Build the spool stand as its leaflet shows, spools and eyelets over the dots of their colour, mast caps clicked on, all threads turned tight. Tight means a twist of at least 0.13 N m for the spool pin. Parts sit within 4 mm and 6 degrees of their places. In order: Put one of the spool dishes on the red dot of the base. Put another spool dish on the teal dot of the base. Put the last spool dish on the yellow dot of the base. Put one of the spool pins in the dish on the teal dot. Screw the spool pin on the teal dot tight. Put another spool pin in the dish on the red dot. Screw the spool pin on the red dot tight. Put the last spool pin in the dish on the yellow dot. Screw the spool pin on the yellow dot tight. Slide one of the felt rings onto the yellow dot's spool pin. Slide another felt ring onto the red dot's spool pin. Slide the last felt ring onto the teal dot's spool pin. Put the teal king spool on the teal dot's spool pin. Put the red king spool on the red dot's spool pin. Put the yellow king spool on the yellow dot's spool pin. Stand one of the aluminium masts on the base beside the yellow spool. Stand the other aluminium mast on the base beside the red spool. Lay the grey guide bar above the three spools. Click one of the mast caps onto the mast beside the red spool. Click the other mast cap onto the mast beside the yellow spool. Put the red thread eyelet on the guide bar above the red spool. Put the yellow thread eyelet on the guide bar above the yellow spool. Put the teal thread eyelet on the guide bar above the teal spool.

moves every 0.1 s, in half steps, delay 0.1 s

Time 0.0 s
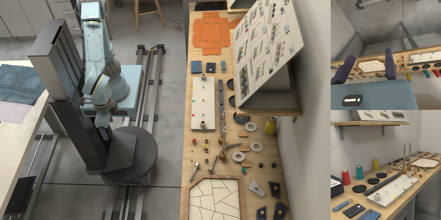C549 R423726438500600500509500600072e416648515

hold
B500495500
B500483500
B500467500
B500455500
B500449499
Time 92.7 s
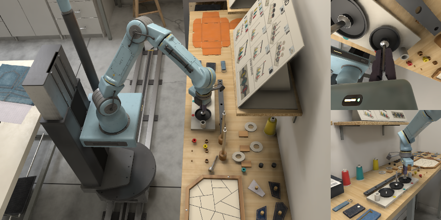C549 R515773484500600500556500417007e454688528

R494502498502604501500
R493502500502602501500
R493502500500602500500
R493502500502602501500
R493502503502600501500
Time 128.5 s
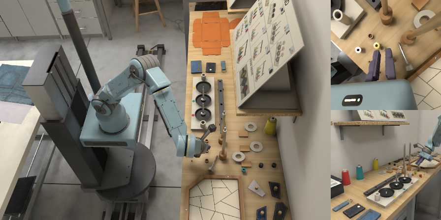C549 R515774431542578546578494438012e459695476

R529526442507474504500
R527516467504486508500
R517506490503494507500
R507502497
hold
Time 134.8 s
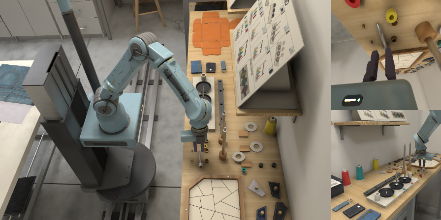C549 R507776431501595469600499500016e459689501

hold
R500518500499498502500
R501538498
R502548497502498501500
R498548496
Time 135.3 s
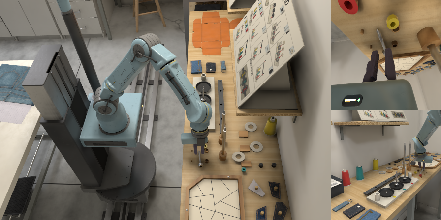C549 R508781431500595469600500501016e461690501

R496540499500498500500
R494526501
R496512499
hold
hold
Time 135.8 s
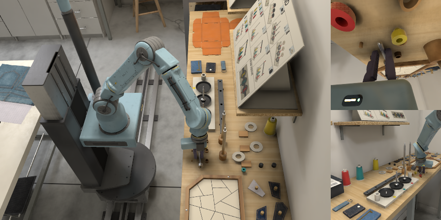C549 R507788430501595469600500502016e464693499

R498504499500500500485
hold
R500504500
R504504501500500500500
hold
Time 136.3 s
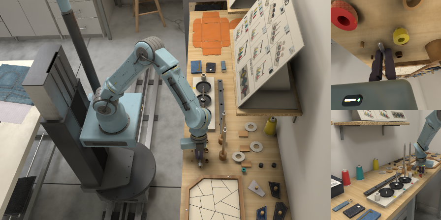C549 R506788430500595469600501502007e464693499

hold
R500500500
R500494500
R500486500
R501482498
R501486498
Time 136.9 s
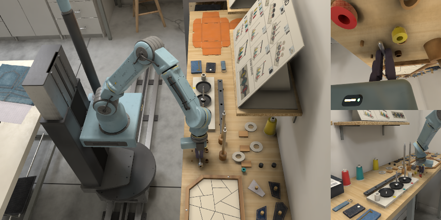C549 R506787430500595469600500502007e463692499

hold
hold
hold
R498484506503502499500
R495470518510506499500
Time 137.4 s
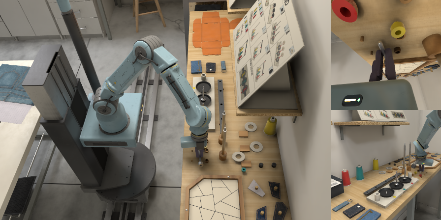C549 R507785430500595469600501502007e463692499

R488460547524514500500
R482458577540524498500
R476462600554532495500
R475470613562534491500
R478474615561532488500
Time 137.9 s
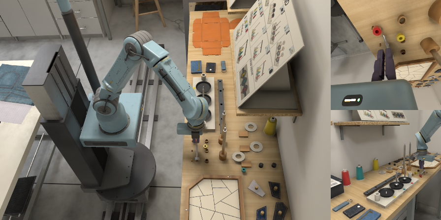C549 R503775446500600497599500484000e453685499

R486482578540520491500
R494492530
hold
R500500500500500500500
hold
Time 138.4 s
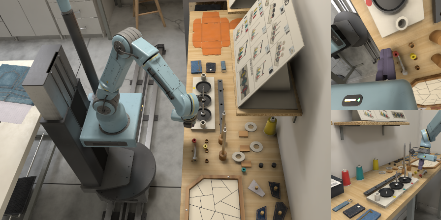C549 R500771462508597524595500469000e445680498

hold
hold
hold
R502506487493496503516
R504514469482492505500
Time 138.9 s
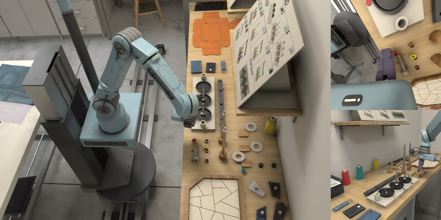C549 R500771462508597524595500469000e445680498

R508518438466486508500
R511516411452480511500
R515518402444478511500
R515520406444478508500
R512520428458482505500
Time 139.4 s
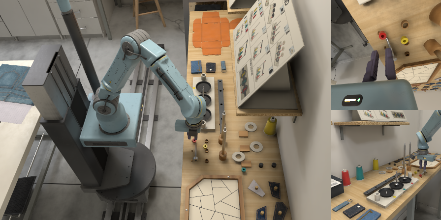C549 R502776444499600491599500484016e453685500

R507516457474490502500
R503510481487496501500
R501504496
R500500500
hold
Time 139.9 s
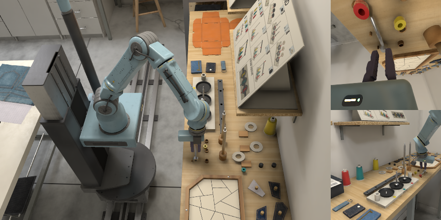C549 R504779433497595469600500493016e459689502

R500502500
R500514500
R499526502
R499532502
R497532501
R494526501
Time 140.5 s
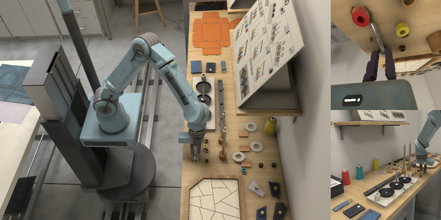C549 R504784433497595469600500493016e461690502

R493518500
hold
hold
R500500500
R500500500501500498484
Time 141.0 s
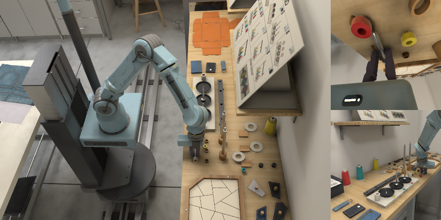C549 R503788433497595469600500493016e462691501

hold
hold
hold
hold
hold
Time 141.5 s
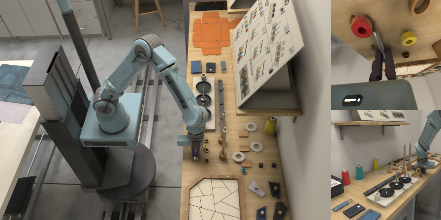C549 R503788433498595470600500493007e462691501

R500498500
R500490500
R500484500
R500484500
R500488500
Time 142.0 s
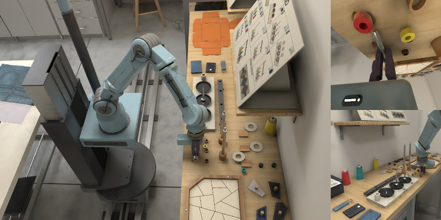C549 R503786433498595470600500493007e461690501

R500492500
hold
hold
hold
R498486506503502499500
R495472518508506498500
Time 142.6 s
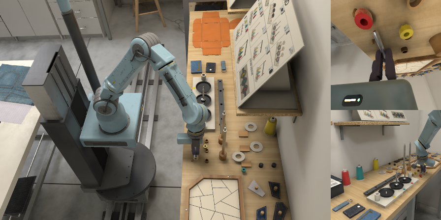C549 R503784433498595470600500493007e460690501

R489466545524514497500
R483470575539522495500
R478476598550530490500
R476484611558534486500
R481486618561532481500
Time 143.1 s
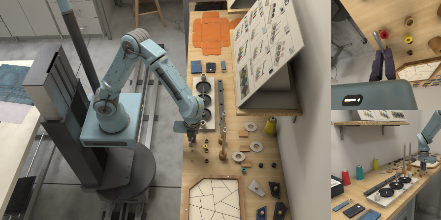C549 R499777448500600496597499476007e450683501

R487484619559530477500
R496478618554526476500
R502474615553522475500
R512468612549516473500
R519464609547512474500
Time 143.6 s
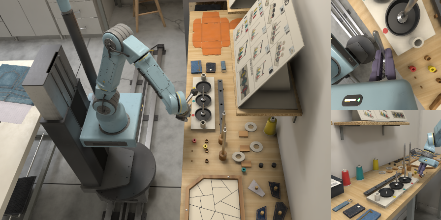C549 R497772480525587542587499451007e435676499

R530472609543512471500
R541482604541516472500
R545494595537522474500
R544502582534526475500e532510521
R544510575528528476500e546516536
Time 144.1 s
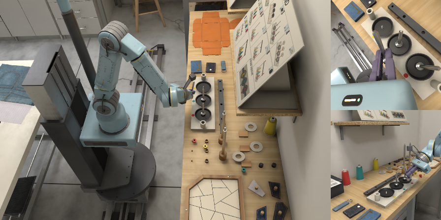C549 R506766508552556564578499438007e433675502

R546518572524530475500e560524550
R546520564521532476500e565532561
R540520551517528478500e560532557
R530518537512522482500
R515518520507514490500
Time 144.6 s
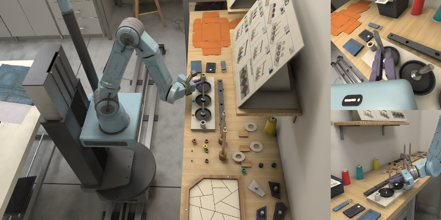C549 R518770526578528556559499419007e447681515

R504516508
hold
hold
hold
R501502498502500501500
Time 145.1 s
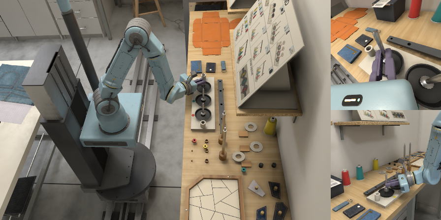C549 R520773529582523552554499416007e452685518

R503506499503500499500
R503510499
R500512500
R500512500
R500510500
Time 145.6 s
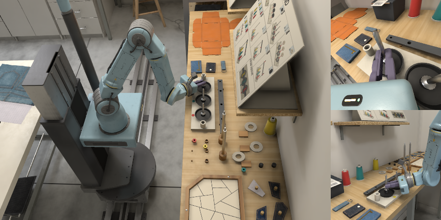C549 R520775528582522552554500416007e455686518

R500506500
hold
hold
R500504500500500500515
hold
hold
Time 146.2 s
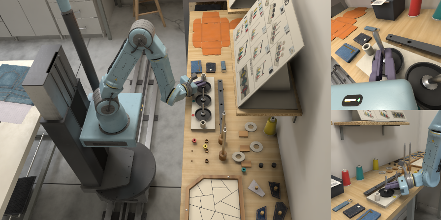C549 R520776528582522552553500415010e456687518

hold
hold
hold
R500498500497498505500
R500498500490494515500
R501496498482488527500e456474509
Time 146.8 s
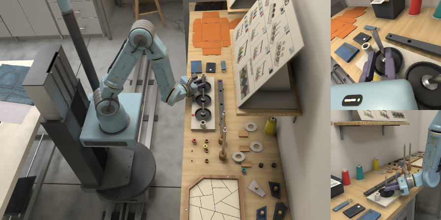C549 R520776528582524552554500416022e456687518

R502496497475484537500e447472522
R503496495469484542500
R502496494466486540500e456480509
R501498496468486537500
R500500500471486533500
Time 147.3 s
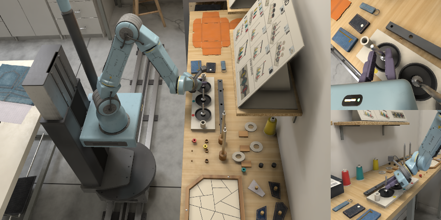C549 R521775527561560552565500424022e443680521

R499498497469488532500e491500528
R498498499467486531500e500510550
R499500502466486533500e510520567
R500500500463486533500e516530580
R497498501457482536500e524544598
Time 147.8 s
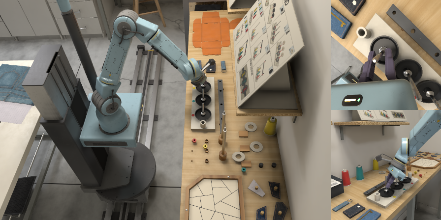C549 R521774527533587536575500433022e442681531

R497498501450480539500
R499498502456484533500
R498498499468490522500
R498500499482494512500
hold
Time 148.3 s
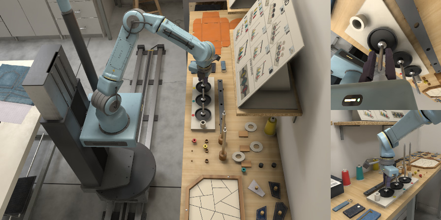C549 R521773527502600503584500445022e447692550

hold
hold
R495500504
R493498507502500501478
hold
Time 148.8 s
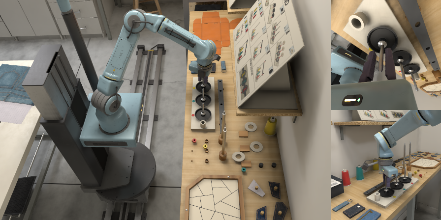C549 R520773527500600500584500446022e447692551

hold
hold
hold
hold
R500500500500504500500
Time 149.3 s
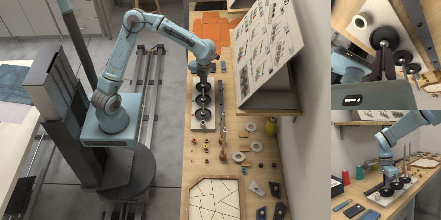C549 R520773528500600500584500446007e447692551

R498500499500530500500
R498502499502558501500
R497502498502580501500e505530542
R497502498502596501500
R497502498502600501500
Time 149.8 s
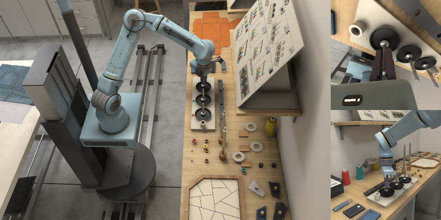C549 R519773528500600500558500418007e447696557

R496502499502600501500
R496502499502602501500
R494502501502598501500
R494502501502576501500
R497502501502550501500
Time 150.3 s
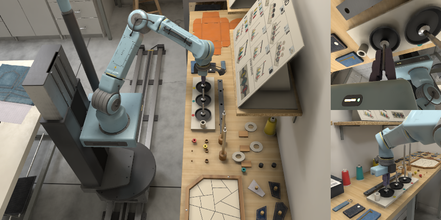C549 R519773527501600500468500405007e449708570

R497502501502526501500
hold
hold
R497502501502500501510
R497502501502500501507
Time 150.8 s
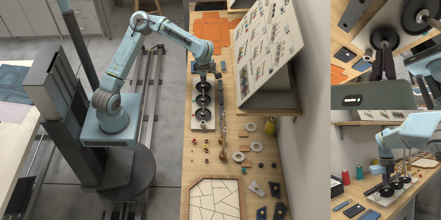C549 R519773527501600500446500416007e450712573

hold
hold
R500500500502494501500
R502500497502466501500
R502500494500436500500
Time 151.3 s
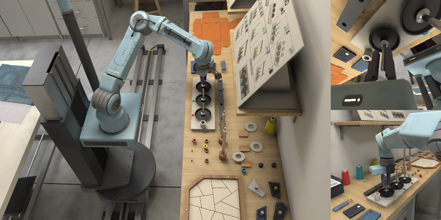C549 R518773528500600500448500415014e450711573

R503498495499410497500
R504500501501394498500
R506500499500390500500
R506498502499390497500
R507498504501388498500
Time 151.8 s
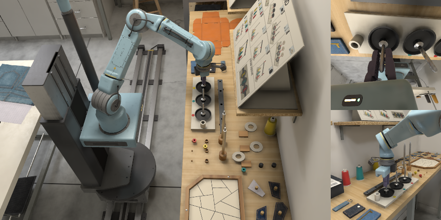C549 R519773527499600501528501404014e448699561

R505498503500388500500
R505500503498388499500
R501498506499388497500
R500500507500388500500
R500500507500390500500e500484464
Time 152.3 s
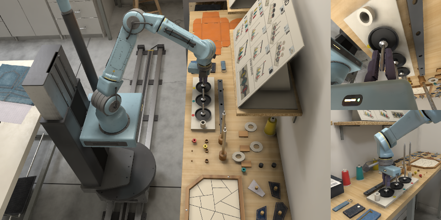C549 R520773528500600500598500479014e447689546

R500500507500390500500
R497500505500388500500
R496498502501388498500
R495500504499388497500
R493500503498388499500
